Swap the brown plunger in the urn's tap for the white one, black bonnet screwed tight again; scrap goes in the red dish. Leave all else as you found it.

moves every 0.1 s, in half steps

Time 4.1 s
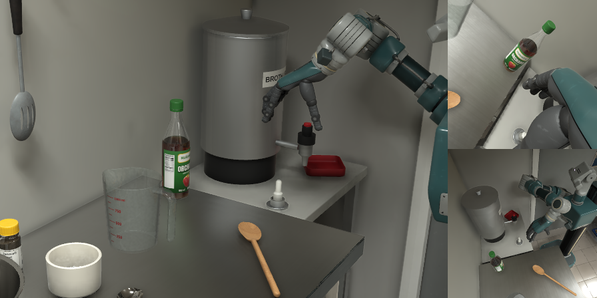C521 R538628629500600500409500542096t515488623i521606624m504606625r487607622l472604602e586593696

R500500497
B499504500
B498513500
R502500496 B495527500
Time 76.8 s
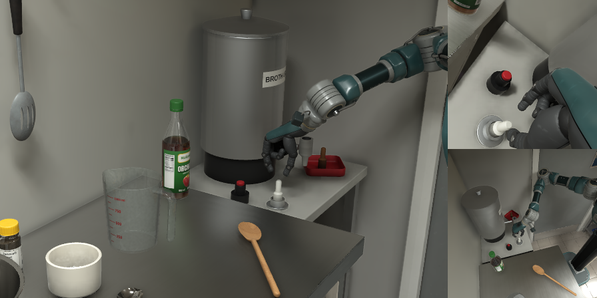C521 R537674674500600500417500555016t515525624i515568625m506544574r490540566l479540559e631599693

R500502497e501494502
R505516496
R508532494
R508542494
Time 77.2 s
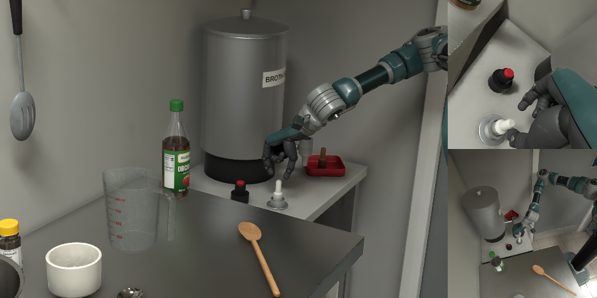C521 R538677674500600500417500555016t515525624i515568625m506544574r490540566l479540559e630600693

R505540496
R502524499
R500510497
hold
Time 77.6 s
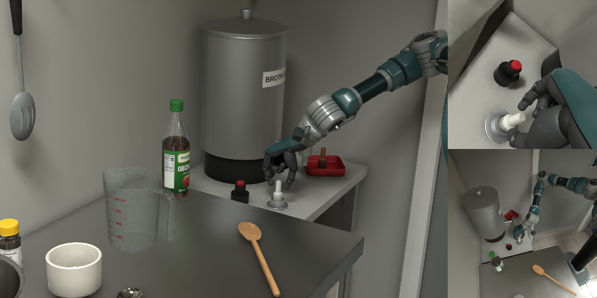C521 R538683674500600500417500555016t515525624i515568625m506544574r490540566l479540559e629602693

hold
hold
R502498499t500504500i500496500
hold
Ri500495500
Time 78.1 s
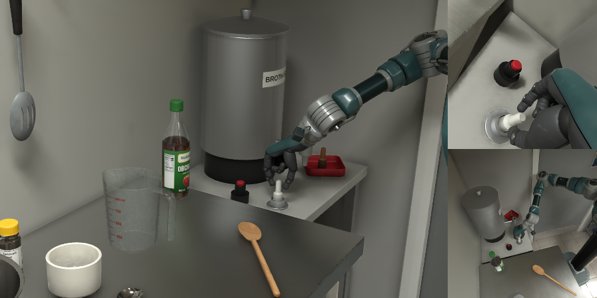C521 R538683674500600500417500555011t515529624i515565625m506544574r490540566l479540559e629602693

Rt500503500i500495500
Rt500503500i500495500
Ri500495500
Rt500503500i501495500
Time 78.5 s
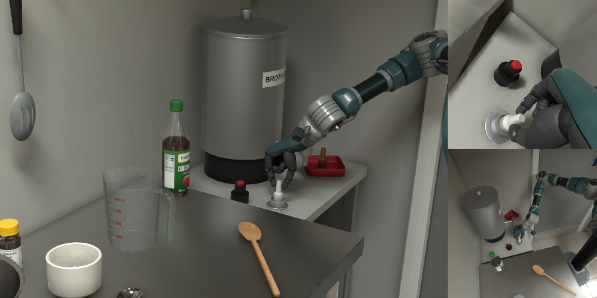C521 R538683674500600500417500555006t515531624i516559626m506544574r490540566l479540559e629602693

Rt500503500i501495500
Rt500499500i500498499
Rt501509497i502490496m500499499r500500499l500500499
Rt502519493i503482492m500500497r500500497l500500497
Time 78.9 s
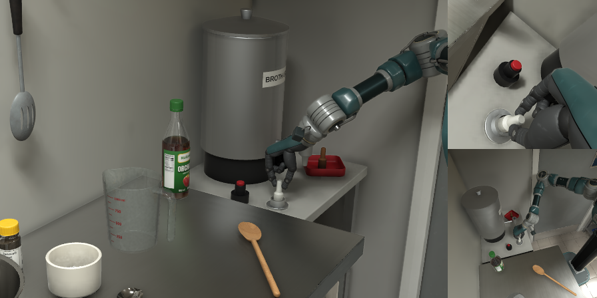C521 R538683674500600500417500555003t515532624i517556625m506544573r490540565l479540559e629602693

Rt503525490i504477489
Ri504478490m500500497r500500497
Rt503523491m500500497r500500497l501501498
Rm500500497l501501498
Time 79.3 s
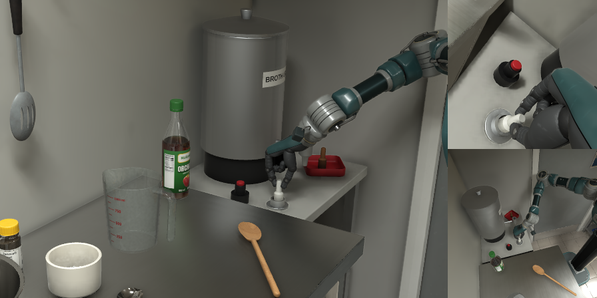C521 R538683674500600500417500555002t515534623i516556625m507544569r490540561l479540555e629602693

Rm500500497r500500497l500501498
hold
Rm500500497r500501497l500500498
hold
R500496497m500500497l500501498
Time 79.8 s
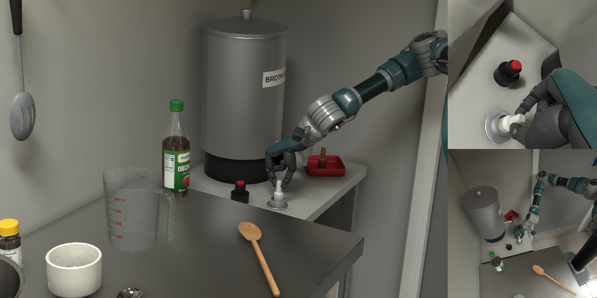C521 R538683674500600500417500555002t515534623i516556625m507544565r491541558l479541553e629602693

R500486497m500500497r499501499
R503474498
R504460499
R506450505500498500500m500501500r500501499l500500499
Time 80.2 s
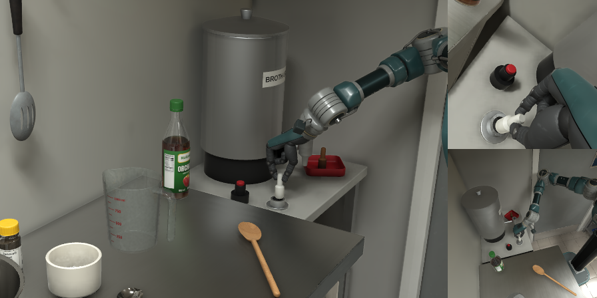C521 R539677674500600500417500555002t515534623i516556625m507544563r490541557l478542552e631601693

R516432521500496500500
R526418540500494500500
R538410556500494500500
R546414566500494500500
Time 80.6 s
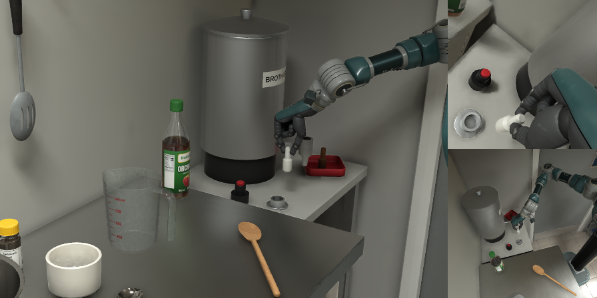C521 R544661684500600500415500552002t515534623i516556625m507545563r490542556l478542551e642594694

R549420573500494500500
R549426576500494500500
R549438576500494500500
R547454570500494500500
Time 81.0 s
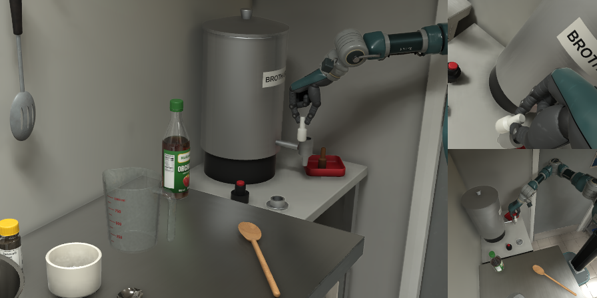C521 R554648700500600500413500548002t515534623i516556625m507545563r490542556l478542551e657590691

R536480553
R522500531500496500500
R510508513
hold
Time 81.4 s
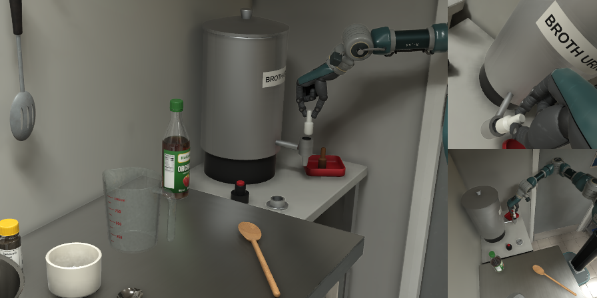C521 R558647706500600500411500546002t515534623i516556625m507545563r490542556l478542551e663590690

hold
hold
hold
R500506497502500503500
R499512498
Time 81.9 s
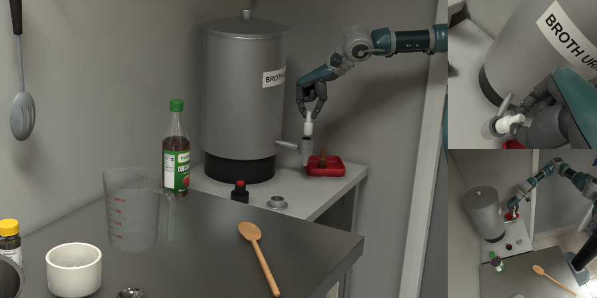C521 R558648706499600500411499546002t515534623i516556625m507545563r490542556l478542551e663590689

R499518498
R498518497501500502500
R500520497
R500518497
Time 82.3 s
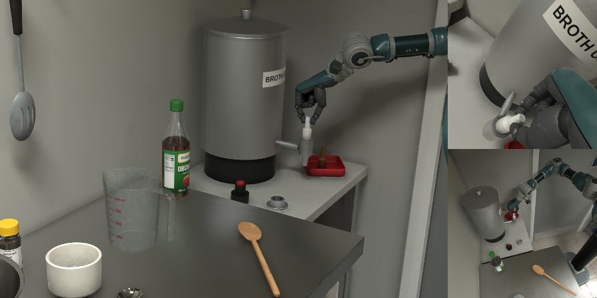C521 R558651706498600501411498546002t515534623i516556625m507545563r490542556l478542551e662591690

R500520497t504523491r500501500
R502524496
R503520498
hold
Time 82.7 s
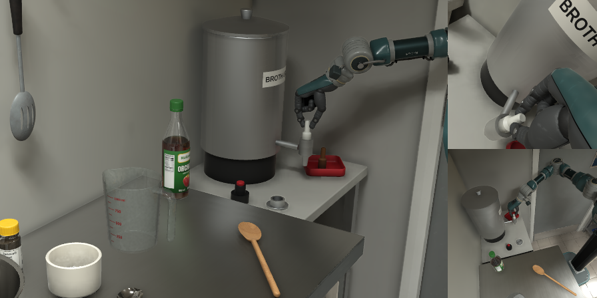C521 R557654706498600501411497546002t515534623i516556625m507545563r490543556l478542551e662591690

hold
hold
R502518496t505527489i505474487
R500530497t506532485i507469483
R502538496t506533484i507468482
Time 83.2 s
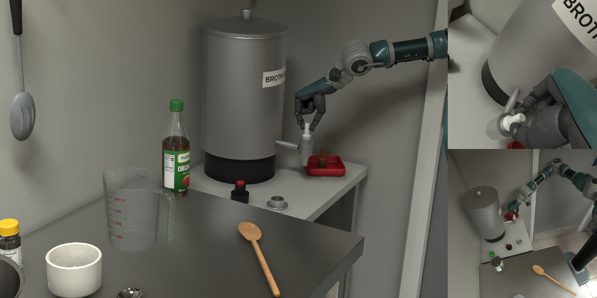C521 R557657706498600501411497546002t515534623i516556625m507545563r490543556l478542551e661591690

R503536498
R503526498t506533484
hold
hold
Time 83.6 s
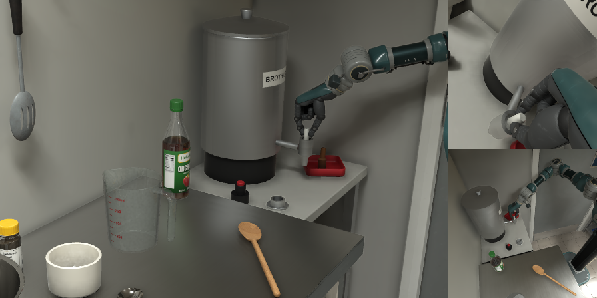C521 R558660706497600501411497546002t515535623i516556625m507545563r490543556l478542551e661592690

R500506497t504526489i505474487
R500502497t501509497i501491497
R500502497t500499500i500501500
R502500496t500499500
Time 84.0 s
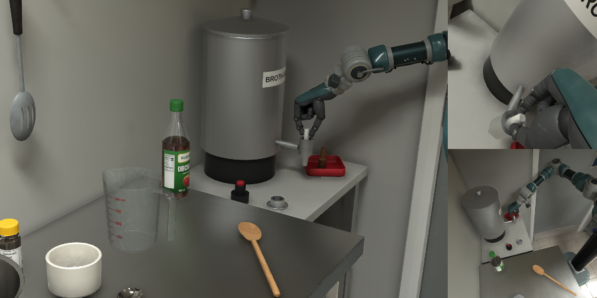C521 R557660707498600501411498546005t515532623i516558625m507545563r490543556l478542551e661592690

R502488496t500499500i500502500
R502472496t501499500i500502500
R500454497499500498500t500495500i499506500m500499502r500499501l500499501
R502448496498500497500t500488500i499512500m500500502r500498504
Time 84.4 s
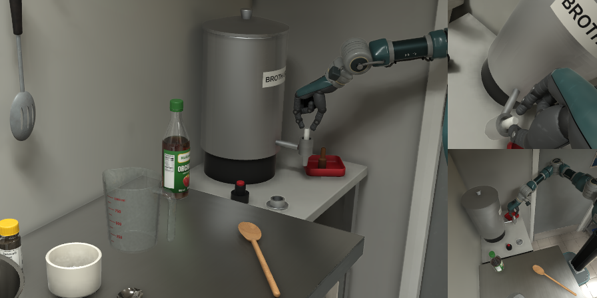C521 R557654706499600500411499546010t515529623i516563625m507545564r490542557l478541551e662591690

R502464496t500489501i499513500m500499504l501498505
Rm500499507r500499507l501499504
R500498497m499499508
Rt500499500r500500504l501499503
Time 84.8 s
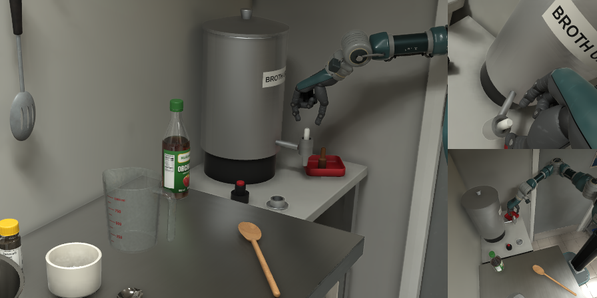C521 R558651706500600500411500546025t515519624i515574625m506544572r490541564l479540556e662591690

Rm500500503r500500502
Rt500499500i500502501m500500502
Rt500492502i501510502m500501511
Rt500482501i503520501m498512533l500500501
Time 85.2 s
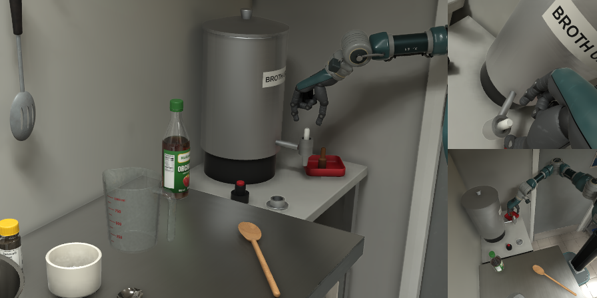C521 R558651706500600500411500546033t515514626i515581627m506543581r490540565l479539558e662591690

Rt500474499i507525499m497541547
Rt500477497i506518498m500554538r500500501l500500501
Ri506511497m502548516l500500501
Rm503527502
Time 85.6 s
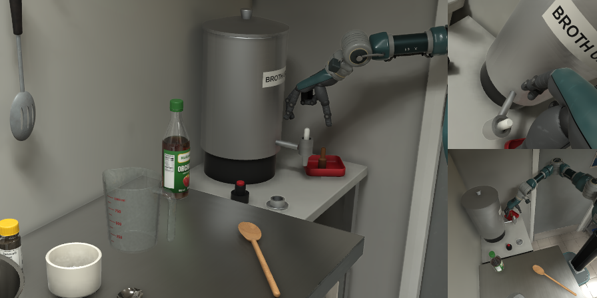C521 R558651706500600500411500546096t515489623i523603625m506599626r490540566l479539559e662591690

hold
hold
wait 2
R495490481t500506502i500501500m500498500
R487486460t500512502i500495500m500493500
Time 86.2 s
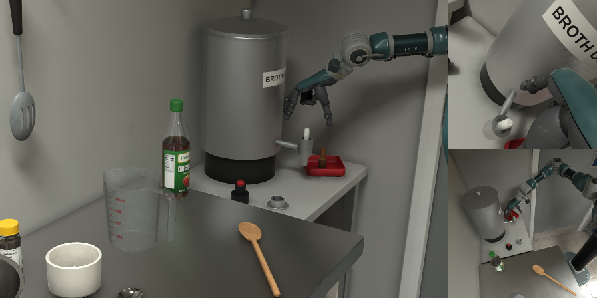C521 R558651706500600500411500546096t515488623i524602626m507606625r490540566l479539559e662591690

R470496435502496499500t500516501i500491500m500488500
R455514421t500511500i500490499m500488500
R439532418500496500500t500508499i500491499m500488500e431498518
R430542423500496500500i500496500m500494500e417500516
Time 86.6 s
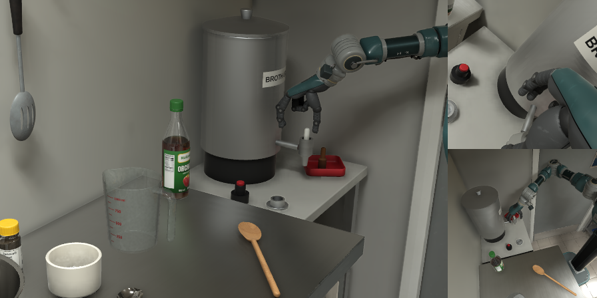C521 R549653692500600500410500545070t515505625i524590625m506591625r490540566l479539559e652591692

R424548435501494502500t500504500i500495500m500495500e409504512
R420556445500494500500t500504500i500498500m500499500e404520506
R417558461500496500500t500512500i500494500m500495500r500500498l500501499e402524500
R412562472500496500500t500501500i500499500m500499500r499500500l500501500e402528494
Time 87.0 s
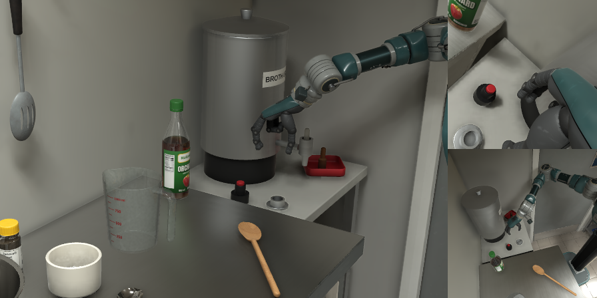C521 R533664681500600500409500541059t515512624i524585625m506586625r490541566l479539559e632594694

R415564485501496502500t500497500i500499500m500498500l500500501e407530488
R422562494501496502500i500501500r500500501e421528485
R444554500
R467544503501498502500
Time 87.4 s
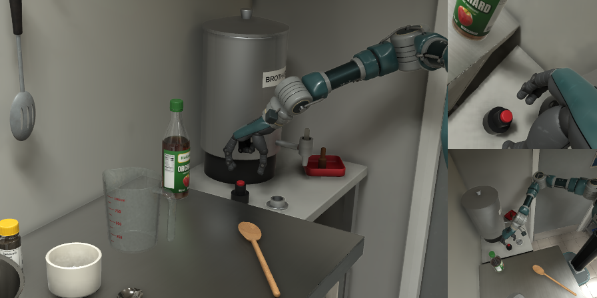C521 R517677679500600500408500539060t515509624i524584625m506585625r490540566l478539560e615599691

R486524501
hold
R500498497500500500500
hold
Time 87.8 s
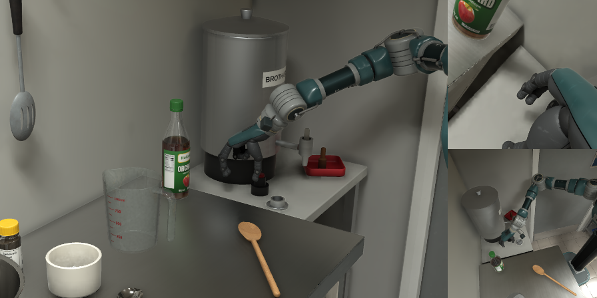C521 R515680679500600500408500538061t515509624i524584625m506585625r490540566l478539560e613601690

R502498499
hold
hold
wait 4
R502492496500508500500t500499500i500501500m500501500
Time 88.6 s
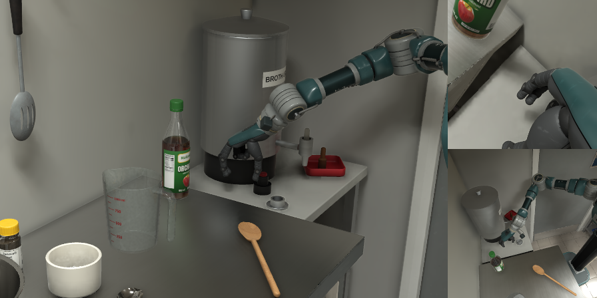C521 R515680680500600500408500538061t515509624i524584625m506585625r490540566l478539560e613601690

R503484498500516500500
R502480496500522500500
R504484495500524500500
R504488495500522500500
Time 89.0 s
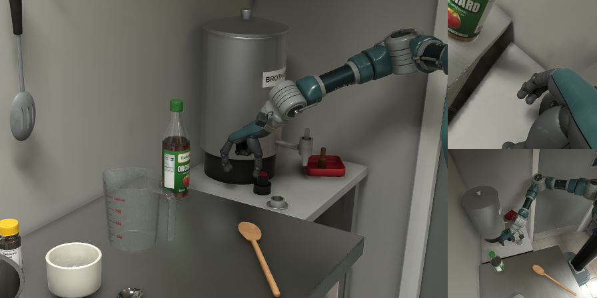C521 R515677679500600500412500548062t515508624i524585625m506585625r490540566l478539560e613601690

R508490497500522500500
R508490497500520500500
R509492495500520500500
R508494497500520500500
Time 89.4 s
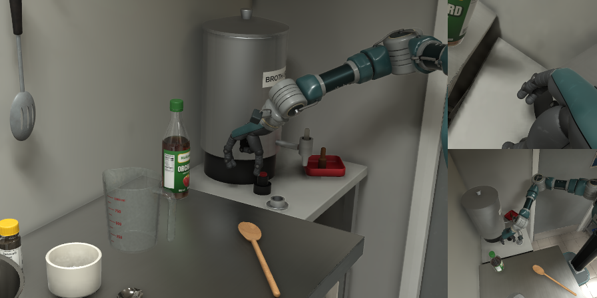C521 R517675679500600500422500562062t515508624i524585625m506585625r490540566l478539560e612601690

R509494498502520499500
R510494500502520499500
R512496499500522500500
R513498500500524500500
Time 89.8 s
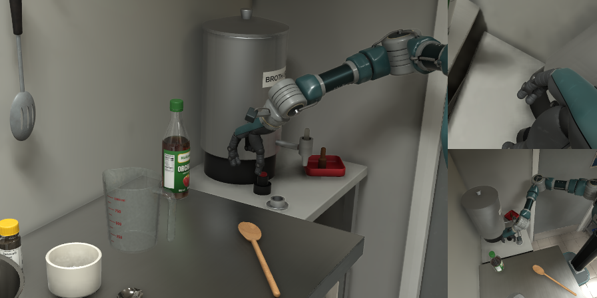C521 R518674680500600500432500573062t515508624i524585625m506585625r490540566l478539560e611601689

R513498500500524500500
R512498503500526500500
R514500505500528500500
R513502507502530499500
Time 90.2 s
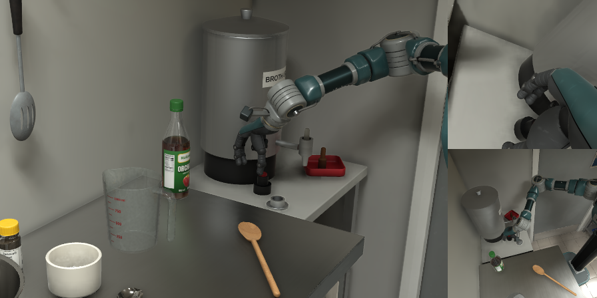C521 R521674681500600500447500585062t515508624i524585625m506585625r490540566l478539560e610602689

R513502507502534499500
R515502509500536500500
R513502510500538500500
R514504512500540500500
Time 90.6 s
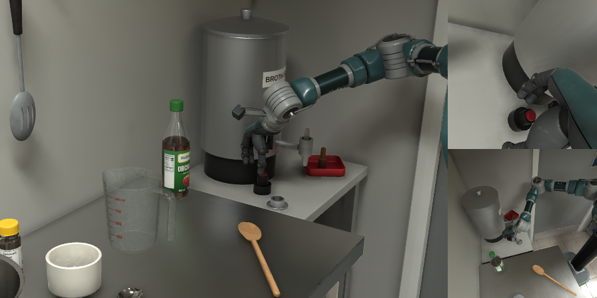C521 R524675683500600500469500595062t515508624i524585625m506585625r490540566l478539560e607604688

R513504513500542500500
R513506513500542500500
R511504514502540499500
R511504514502540499500
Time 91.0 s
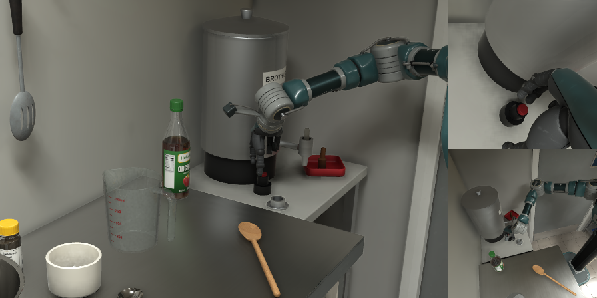C521 R526676686500600500498500600062t515508624i524585625m506585625r490540566l478539560e603606686

R511504514500540500500
R511506514500540500500
R511506514500540500500
R509506515500540500500
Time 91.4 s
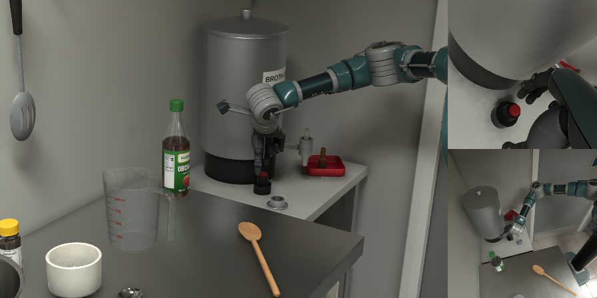C521 R528677689500600500523500597062t515508624i524585625m506585625r490540566l478539560e600608684

R508506514500540500500
R508506514500540500500
R507508512502540499500
R507508512500538500500
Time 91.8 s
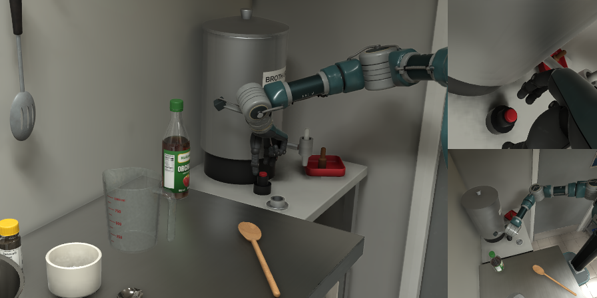C521 R529679693500600500552500585062t515508624i524585625m506585625r490540566l478539560e596610681

R506508511500534500500
R505506509500528500500
R504506505500522500500
hold
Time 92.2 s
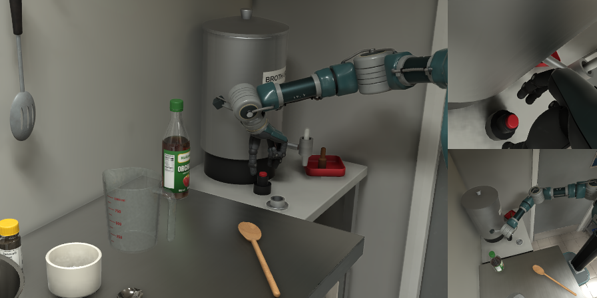C521 R530681696500600500569500573062t515508624i524585625m506585625r490540566l478539560e593612679

hold
hold
R502516496
R502536496
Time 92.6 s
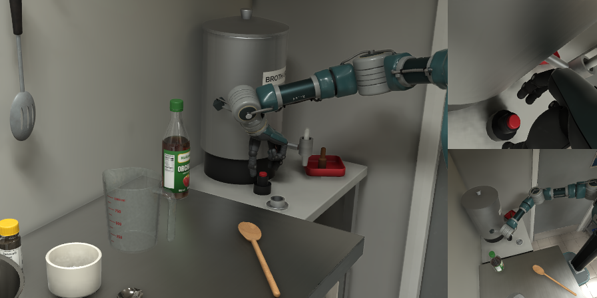C521 R530683696500600500570500572062t515508624i524585625m506585625r490540566l478539560e592612679

R501550494
R499548496
R502540496
R503530498
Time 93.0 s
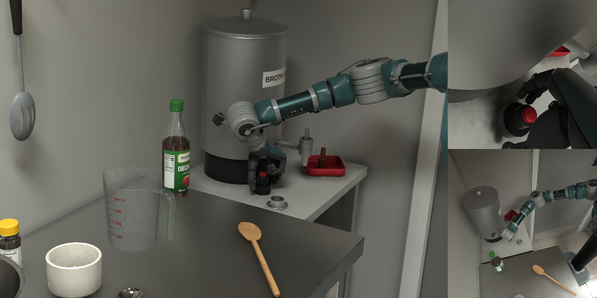C521 R530693695500600500570500572062t515508624i524585625m506585625r490540566l478539560e591617676

hold
R502504496
R500498497
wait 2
Rt500506500i500495500m500494500
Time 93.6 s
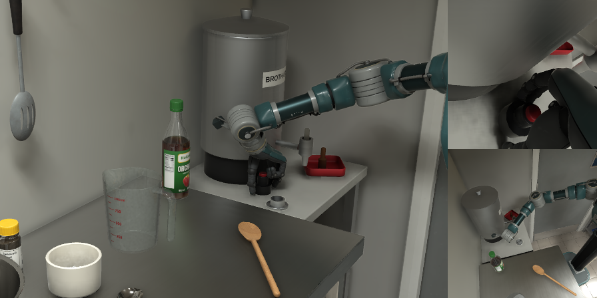C521 R530694695500600500570500572062t515508624i524585625m506585625r490540566l478539560e591618675

Rt500511500i500489500m500489500
Rt500512500i500488500m500488500
Rt500511500i500488500m500489500
Rt500501500i500499500m500498500
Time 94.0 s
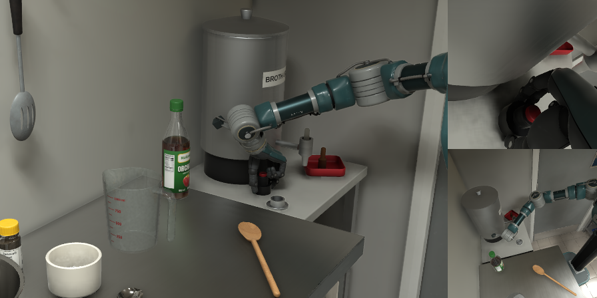C521 R530694695500600500570500572042t515517625i524573626m506574626r490540566l478539560e591618675

Rt501507499i500497499m500498499r500500499l500500499
Rt501517496i499494498m500494497r500500497l501500497
Rt502523495i499489498m499490497
R502492496r500500497l501501497
R502478496t502522495i499487498m500487497r500500497l501501497
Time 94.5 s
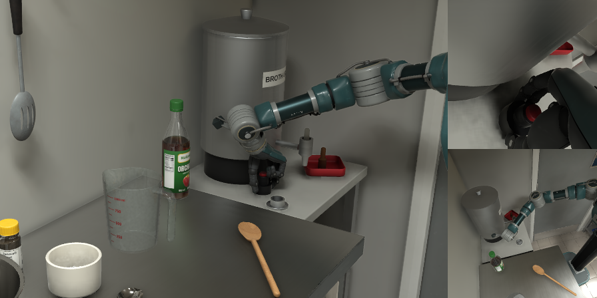C521 R530694695500600500570500572040t515519624i524574625m506574625r490540563l479539557e591617675

R503464498502494499500r500500497
R506456498502482499500r500500497l500500498
R510454497500472500500
R516454495500464500500t502523494i498488497r500501497l500500498
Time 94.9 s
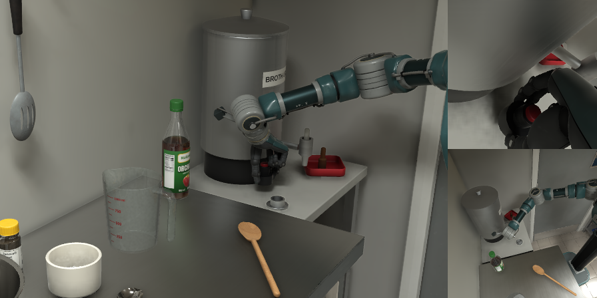C521 R531686695500600500562500579039t515519624i525573626m507573626r490540560l479540554e595613680

R519458495500462500500
R519460495500460500500
R520462497500460500500r499501498l500501499
R520460497500460500500
